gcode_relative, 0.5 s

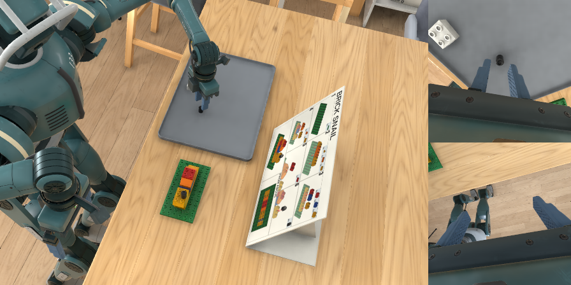R 325 -354 326, 0 0 -100, 0 -100 0, 110. L 418 273 52, 0 0 -100, 72 -69 0, 31. Base. Camera 645 -718 1241, -10 58 -81, 96 28 8

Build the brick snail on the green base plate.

T2 G91 G1 X0.1 Y-0.2 Z-25.2
